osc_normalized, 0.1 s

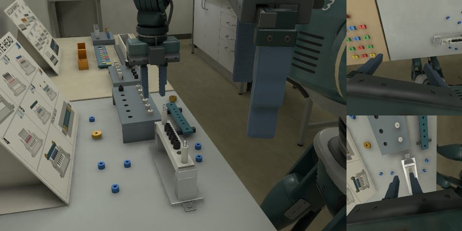R 420 -53 168, 0 0 -100, -94 -34 0, 28. L 273 351 341, 0 0 -100, 0 -100 0, 110. Base. Camera 325 633 458, 7 -89 -46, -100 -7 0

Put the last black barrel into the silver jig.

[0.075, -0.137, -0.018, 0.000, 0.000, 0.000, 0.49, 0.000, 0.000, 0.000, 0.000, 0.000, 0.000, -1.00, 0.000, 0.000, 0.000]
